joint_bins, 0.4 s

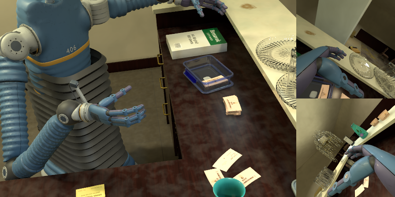R joints 35 29 -4 120 -142 41 -80, 777 -243 1078, 49 85 17, 86 -50 2, 116, tips 15 -27 139, 23 111 142, 6 111 142, -11 111 137. L joints 95 69 -66 137 -147 102 -17, 670 363 1127, 92 -18 -34, -14 -98 13, 116, tips 15 27 139, 23 -111 142, 6 -111 142, -11 -111 137. Torso joints 235. Camera 1545 -929 1755, -60 58 -55, 74 66 -11

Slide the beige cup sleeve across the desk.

121 128 127 126 128 122 125 255 128 128 128 128 128 128 128 128 128 128 128 128 112 125 142 127 124 131 123 255 128 128 128 128 128 128 128 128 128 128 128 128 138
